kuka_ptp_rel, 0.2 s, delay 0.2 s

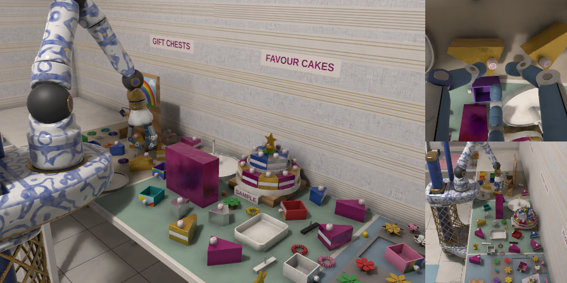R joints -49 32 -36 129 42 21 -2, 428 100 873, 15 -2 -99, 94 -32 14, 30, tips 0 -23 146, 20 11 147, -20 11 147. Torso joints 558. Base. Camera -324 -982 1391, 67 65 -36, 70 -71 2

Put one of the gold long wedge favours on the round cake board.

PTP_REL {A1 2.17, A2 0.99, A3 2.52, A4 0.04, A5 1.54, A6 -1.71, A7 -1.59}
GRIP(15.2)
SET_thumb({thumb_x 0.0, thumb_y 3.1, thumb_z -0.9})
SET_index({index_x -4.0, index_y -2.5, index_z -1.6})
SET_middle({middle_x 4.0, middle_y -2.6, middle_z -1.6})
